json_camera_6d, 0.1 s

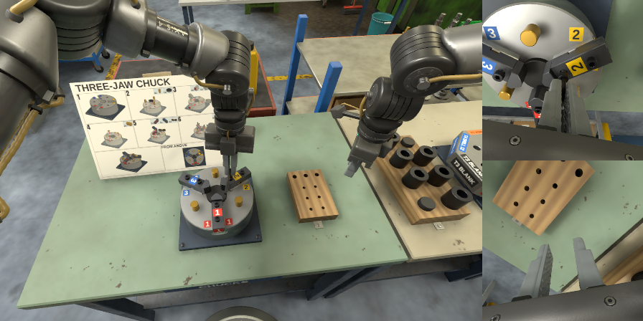R 278 17 593, 0 62 79, 50 -68 53, 26. L -28 23 605, -3 79 61, 99 9 -7, 5. Base. Camera 647, 0 -62 -78
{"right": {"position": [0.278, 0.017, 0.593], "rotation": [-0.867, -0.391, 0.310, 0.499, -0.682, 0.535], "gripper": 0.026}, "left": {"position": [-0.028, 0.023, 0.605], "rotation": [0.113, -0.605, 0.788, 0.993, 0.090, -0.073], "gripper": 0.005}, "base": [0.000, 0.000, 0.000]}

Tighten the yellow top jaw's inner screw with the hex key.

{"right": {"position": [0.278, 0.017, 0.593], "rotation": [-0.867, -0.391, 0.310, 0.499, -0.682, 0.535], "gripper": 0.026}, "left": {"position": [-0.027, 0.023, 0.608], "rotation": [0.113, -0.609, 0.785, 0.993, 0.090, -0.073], "gripper": 0.000}, "base": [0.000, 0.000, 0.000]}
